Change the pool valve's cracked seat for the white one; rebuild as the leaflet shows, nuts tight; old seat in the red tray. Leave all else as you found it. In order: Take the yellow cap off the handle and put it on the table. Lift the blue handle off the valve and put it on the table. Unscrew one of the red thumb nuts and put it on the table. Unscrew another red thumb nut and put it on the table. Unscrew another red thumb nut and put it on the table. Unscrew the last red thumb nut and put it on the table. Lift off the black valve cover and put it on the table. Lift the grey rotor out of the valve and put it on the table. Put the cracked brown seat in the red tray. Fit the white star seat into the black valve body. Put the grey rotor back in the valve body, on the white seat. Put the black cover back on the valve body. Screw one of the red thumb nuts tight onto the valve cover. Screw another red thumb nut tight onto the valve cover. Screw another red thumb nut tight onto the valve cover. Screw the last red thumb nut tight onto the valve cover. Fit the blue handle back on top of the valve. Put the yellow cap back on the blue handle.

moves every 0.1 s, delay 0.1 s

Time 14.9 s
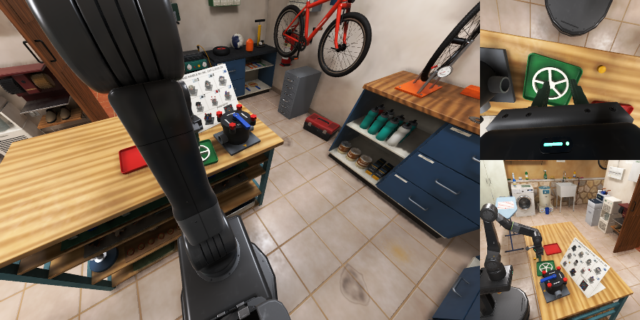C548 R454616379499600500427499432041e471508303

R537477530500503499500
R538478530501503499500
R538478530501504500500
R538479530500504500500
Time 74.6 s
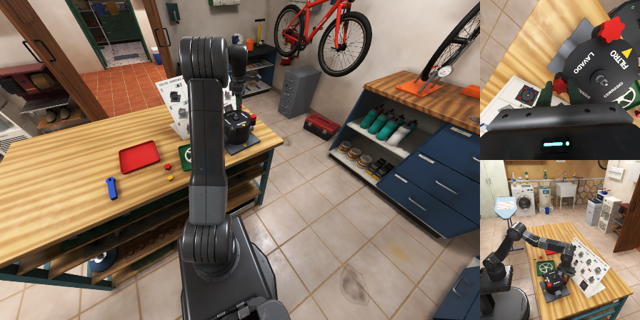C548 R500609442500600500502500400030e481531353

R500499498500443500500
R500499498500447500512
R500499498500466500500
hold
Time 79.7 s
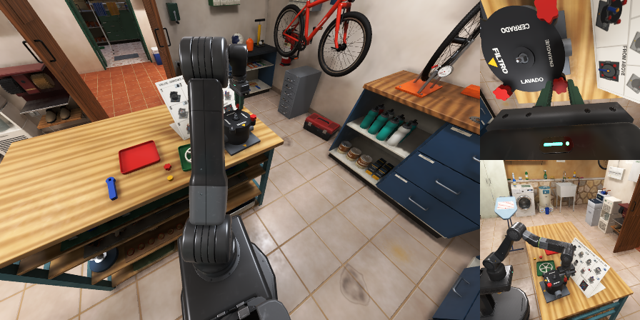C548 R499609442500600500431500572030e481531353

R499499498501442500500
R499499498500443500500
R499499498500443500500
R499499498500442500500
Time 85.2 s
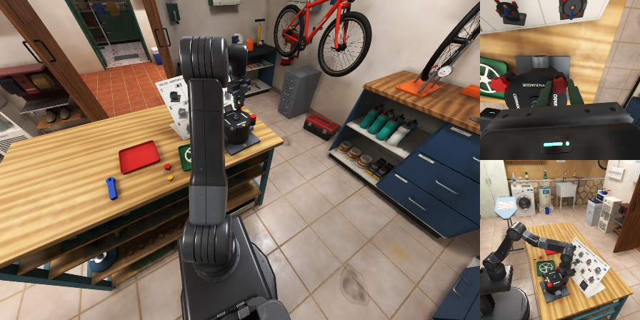C548 R499608442500600500561500579030e481531353

R499499499501442500500
R499499499501442500500
R499499499501442500500
R499499499501442500500
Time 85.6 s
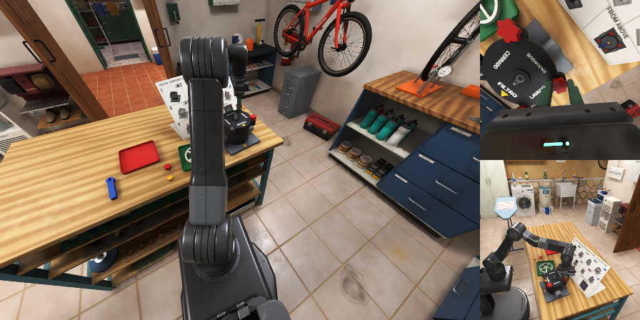C548 R499608442500600500479500598030e481531353

R499499498501442500500
R499499498501442500500
R499499498501442500500
R499499498500442500500
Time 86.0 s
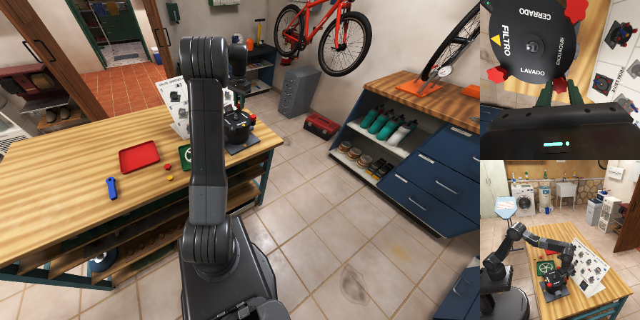C548 R499608442500600500411500546030e481531353

R499499498500443500500
R499499498500443500500
R499499498500442500500
R500499498500442500500
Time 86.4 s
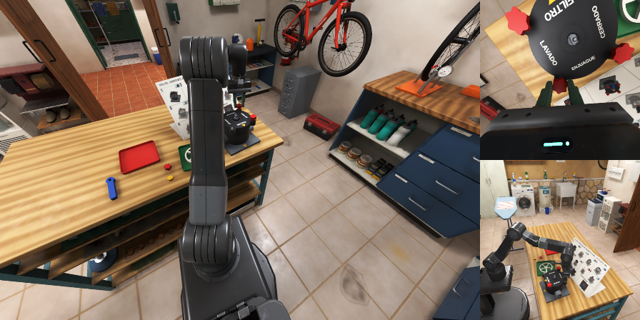C548 R499608442500600500407500462030e481531353

R500499498500442500500
R500499498500442500500
R500499498500442500500
R500499498500442500500
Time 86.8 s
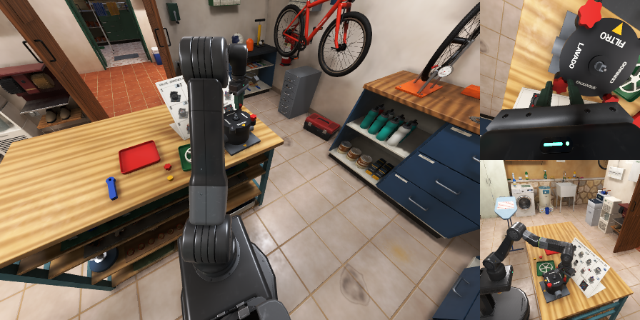C548 R499608442500600500480500402030e481531353

R500499498500442500500
R500499498501443500500
R500499499501443500500
R500499499501446500512
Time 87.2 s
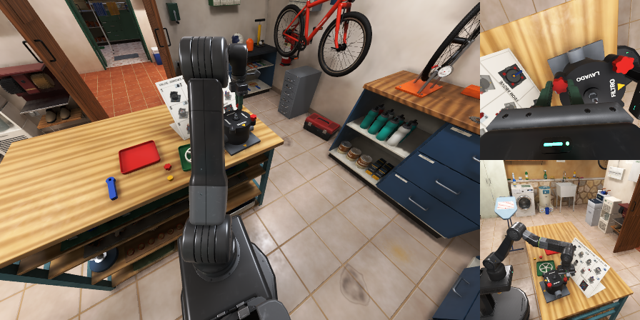C548 R499608442500600500553500415030e481531353

R500499499501466500500
R500499499501488500500
hold
hold
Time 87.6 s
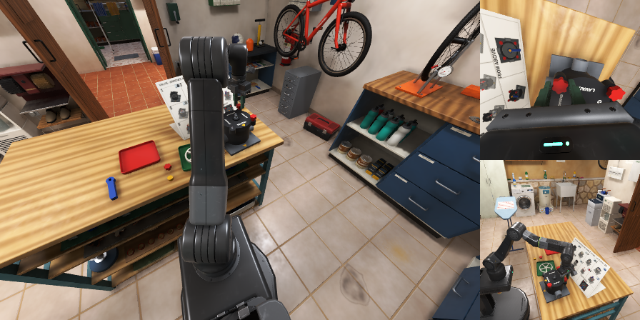C548 R500608442500600500576500435042e481531353

hold
R499499499500500500500
hold
hold
hold
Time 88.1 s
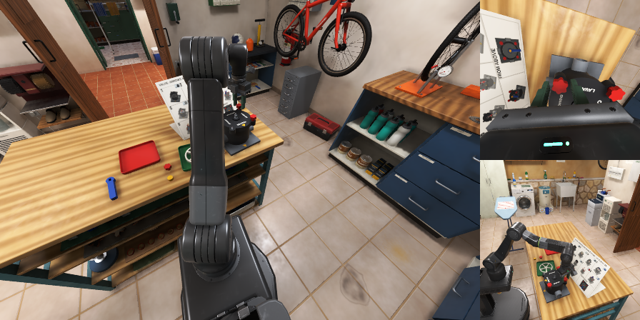C548 R499608442500600500576500435042e481531353

R500499499500524500500
R500499499500548500500
R499499498500556500500
R499499498500556500500
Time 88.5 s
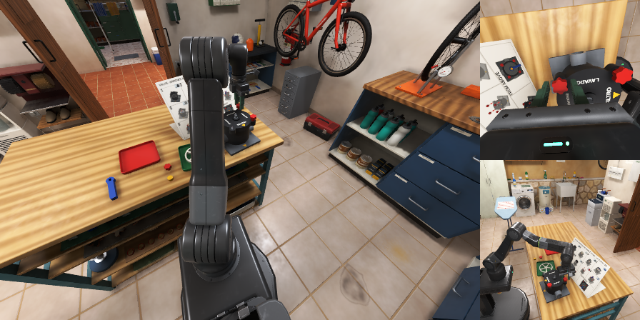C548 R499608442500600500530500404042e481531353

R499499499500557500500
R500499499500557500500
R500499499500557500500
R500499499500557500500
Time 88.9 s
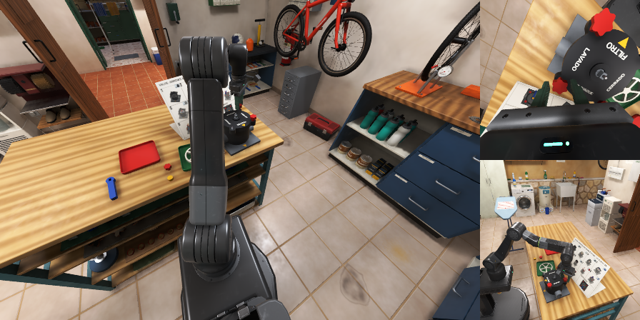C548 R500608442500600500447500415042e481531353

R499499499500556500500
R499499498500556500500
R499499498500557500500
R500499499500557501500
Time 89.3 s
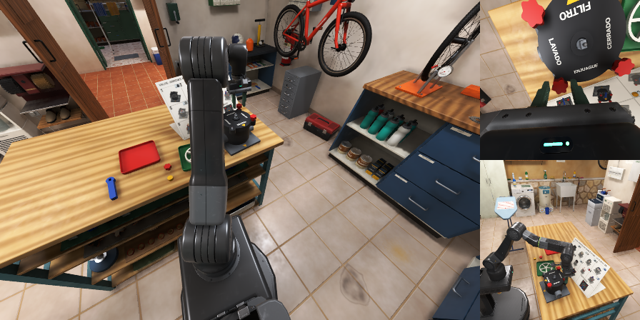C548 R499608442500600500401500484042e481531353

R500499499500557501500
R500500499500557500500
R499499499500556500500
R499499499500556500500
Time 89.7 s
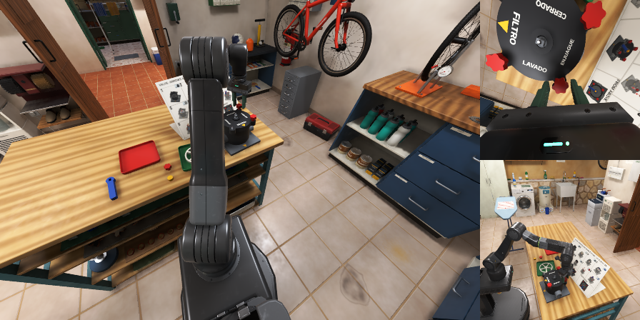C548 R499608442500600500431500572042e481531353

R499499498500557500500
R499499498500557500500
R500499499500557500500
R500499499500556500500
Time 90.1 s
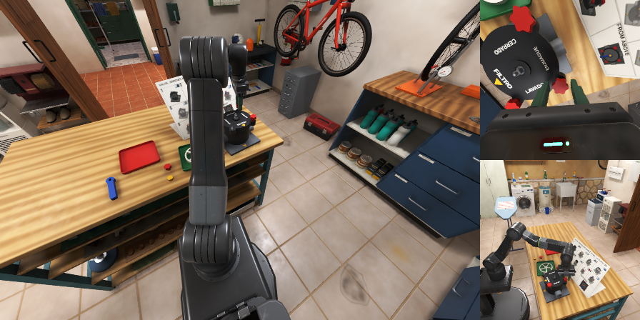C548 R499608442500600500499500600042e481531353

R500500499500556500500
R499499499500553500460
R499499499500533500460
R499499498501512500460
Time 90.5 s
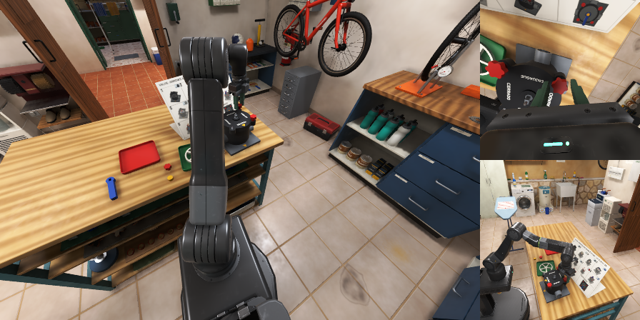C548 R499608442500600500564500577042e481531353

hold
hold
R499499499500499500470
hold
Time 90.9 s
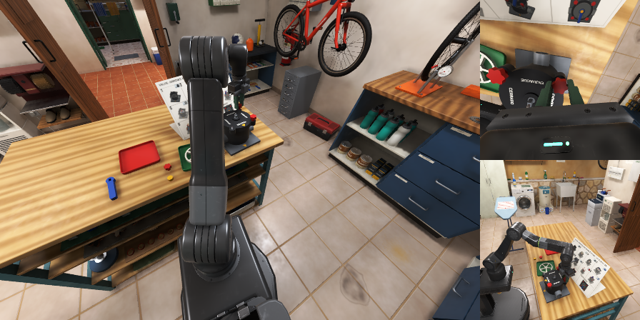C548 R499608442500600501565500576030e481530353

hold
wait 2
R499499499500477500500
R499499499500454500500
R499499499500445500500
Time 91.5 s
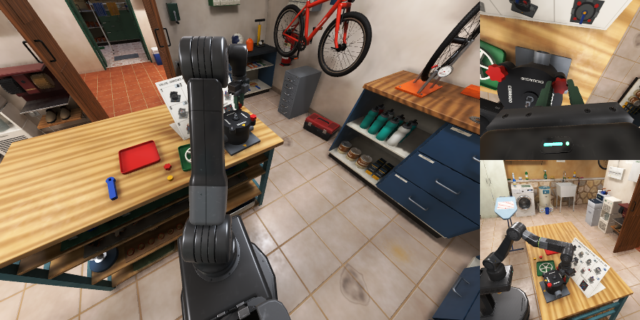C548 R499608442500600501545500589030e481531353

R499499499500444500500
R499499498500444500500
R499499498500444500500
R499499498500444499500
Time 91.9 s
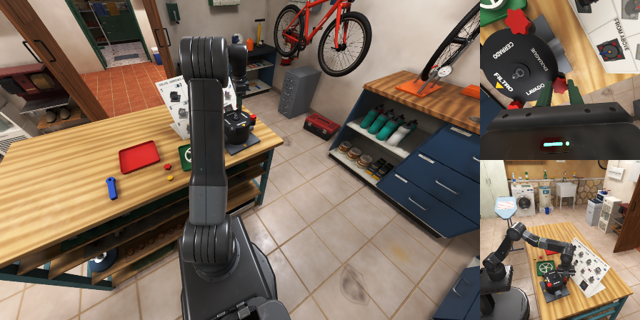C548 R499608442499600500464499593030e481531353

R499499498500445499500
R499499498500445500500
R499499498500444500500
R499499498500444500500
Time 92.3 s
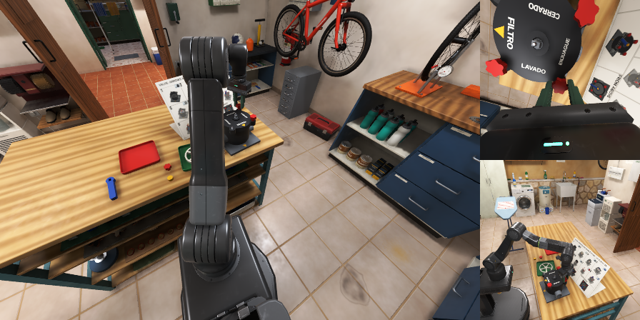C548 R499608442500600500403500525030e481531353

R499499498501444500500
R500499498501444500500
R500499498500445500500
R500499498500445499500
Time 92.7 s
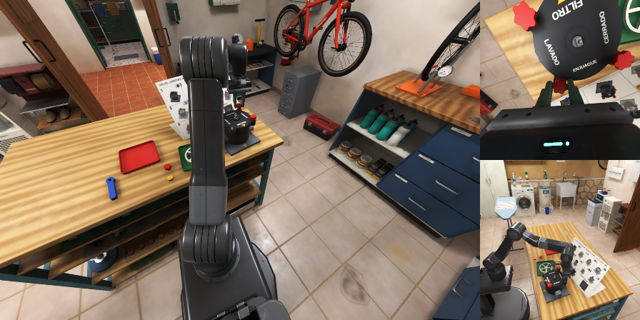C548 R499608442499600500417499445030e481531353

R500499498501444499500
R500499498501444500500
R500498498501444500500
R500498499501444500500
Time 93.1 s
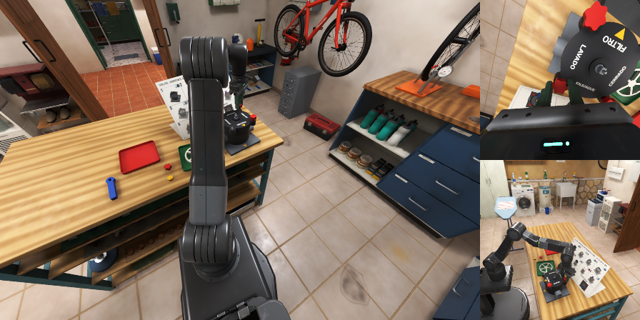C548 R499608442500600500486500401030e481531353

R500497499501445500500
R500496499501445500500
R500496499501448500500
R499497498501467500500
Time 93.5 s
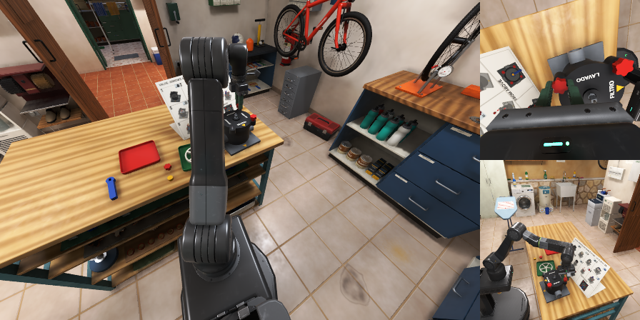C548 R500607442500600500562500422030e481531353

hold
hold
R500499499500500500500
hold
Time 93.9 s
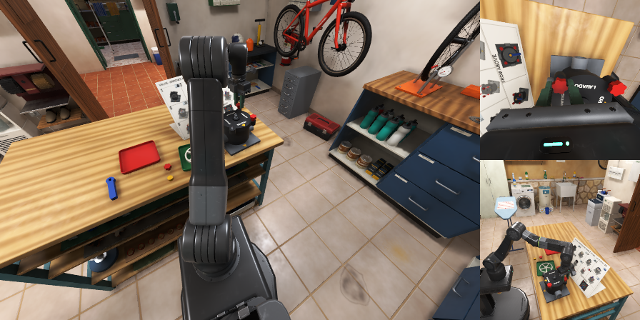C548 R499607442500600500570500429030e481530353

R499497499
R499489498500502500500
R496479496500504500500
R487472486500509500500
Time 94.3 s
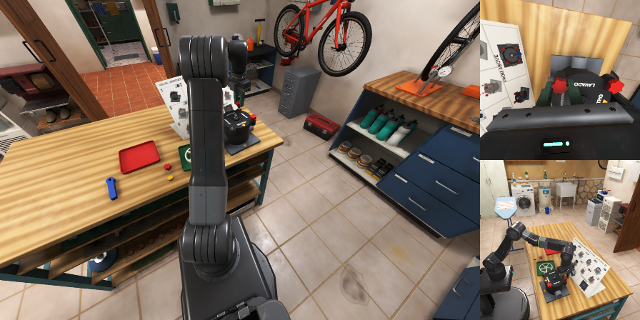C548 R498602441500600500567500425030e481530351

R475471476500514500500
R466480467500516500500
R463492464500517500500
R462501463500517500500
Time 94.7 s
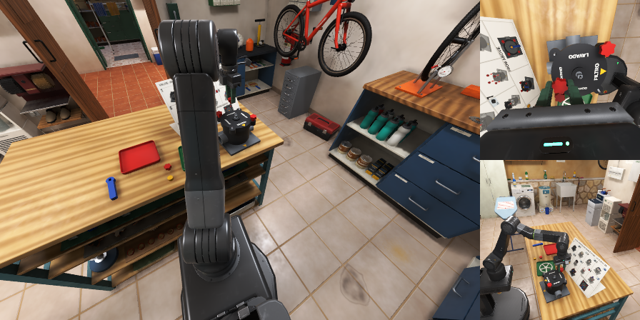C548 R486595429500600501549501413030e476520338

R461506463499517500500
R461509463499517500500
R462511463500516501500
R463512463500516501500
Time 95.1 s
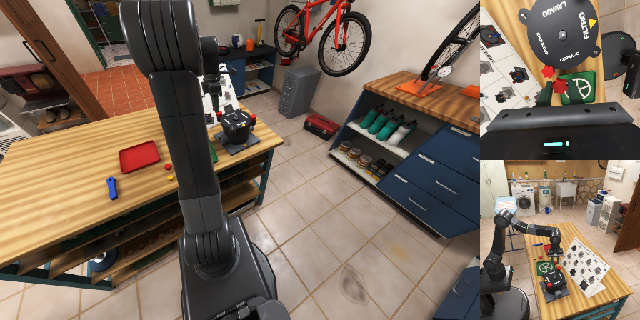C548 R469599414500600501526500403030e471514325

R463513464500517500500
R463516465500517500500
R463517464500517501500
R464517464499516501500
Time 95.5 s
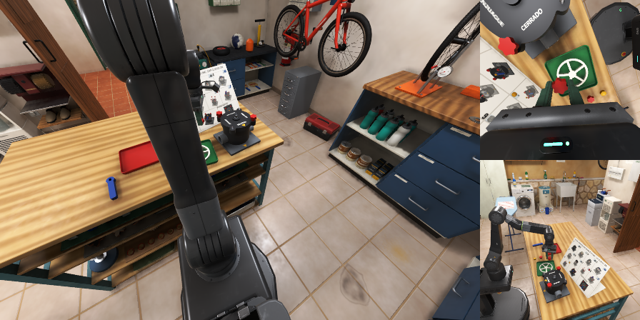C548 R453606399500600501500501400030e468511314

R464518465499516501500
R464519466500517500500
R464520466500517500500
R465520466500517501500
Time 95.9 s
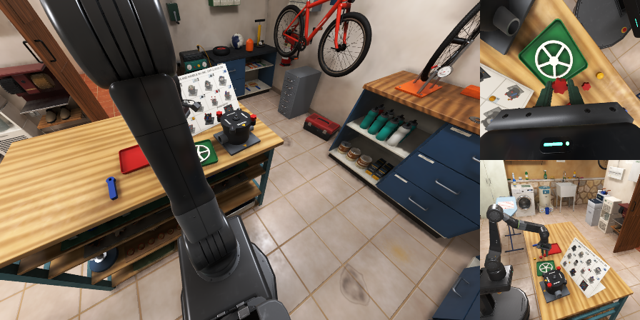C548 R437615384501600500475501403030e465510308

R466521466500517501500
R466523467500516501500
R466524467499516501500
R466525468499517501500
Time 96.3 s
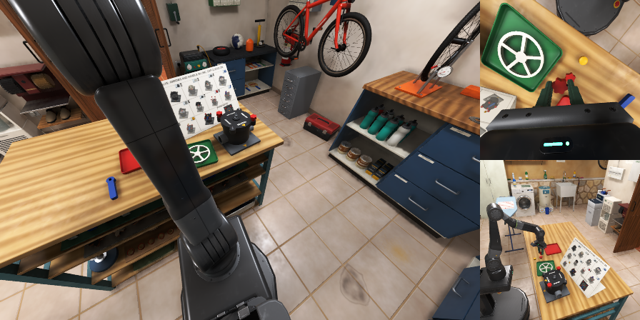C548 R422625369500600500452500412030e460510306

R467527469500517501500
R470530472500516500500
R475531476500515500500
R485526485500510501500
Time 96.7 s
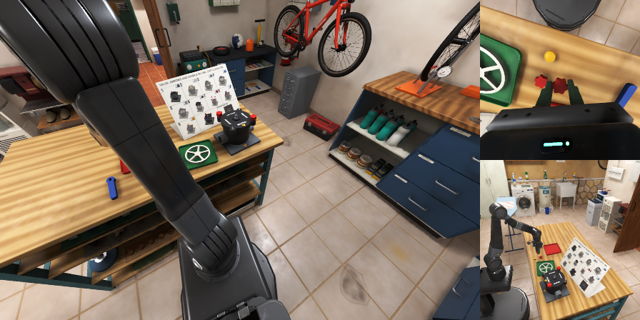C548 R409638357501600501432501427030e449513307

R495519495
R500510500499501501500
R501503500
hold
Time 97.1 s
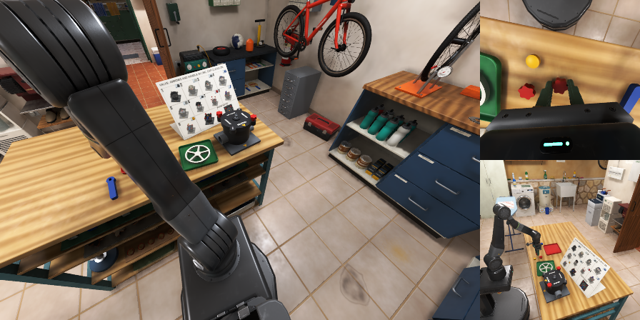C548 R407643356500600500429500429030e446514309

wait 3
R501500501
R502500501
hold
hold
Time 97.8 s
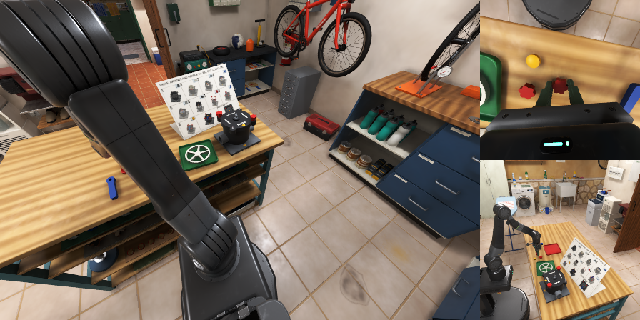C548 R407643356500600500429500429030e446514309

hold
R501500500500500500514
hold
hold
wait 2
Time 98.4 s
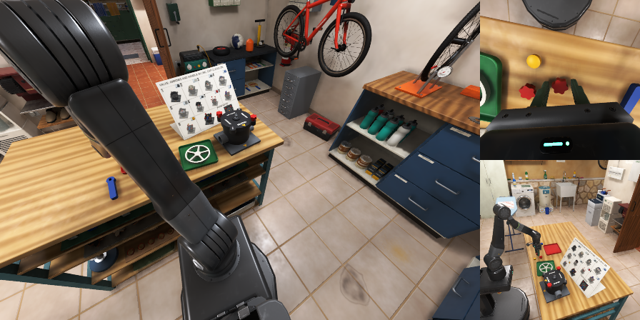C548 R407643356500600500429500429044e446514309

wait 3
R502488500501503500500
R505477502501507500500
R516472508500519500500
R528473516499530500500
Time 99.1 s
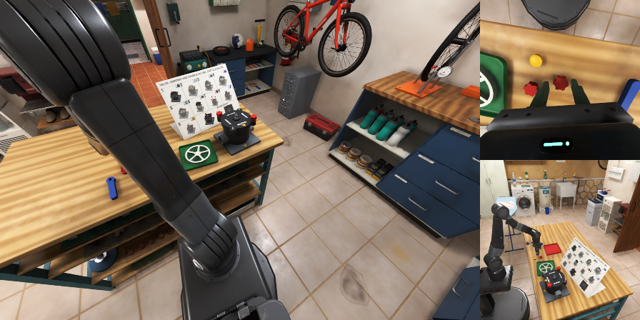C548 R409637357500600501424500435044e452512306

R535475520500536500500
R538478521500537500500
R539481521500537500500
R539482521500536500500
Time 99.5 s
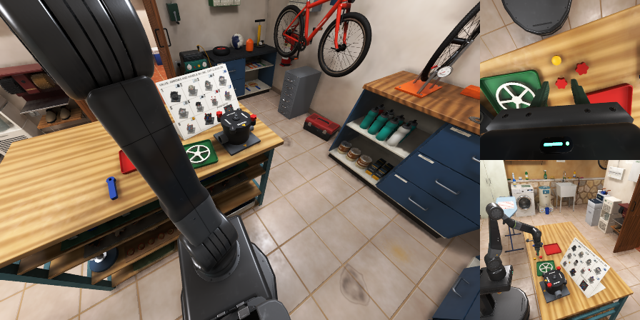C548 R426626367499600500400499491044e462509304

R540483521500536499500
R540484522500537499500
R539485523500537500500
R539485522500536500500
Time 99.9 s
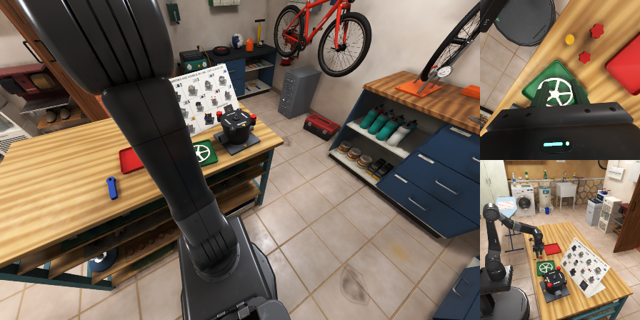C548 R441619375499600500408499539044e468508304

R540485522500536499500
R540485522500537499500
R540486523500537499500
R540487523500536500500
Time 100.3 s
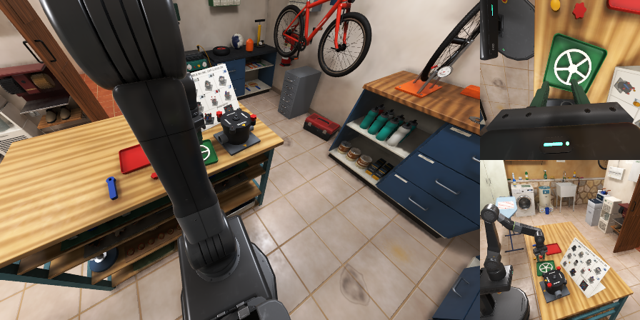C548 R458613385499600500442500582044e472509306

R540487522500536500500
R540487522500537499500
R540487522500537499500
R540488522500536499500
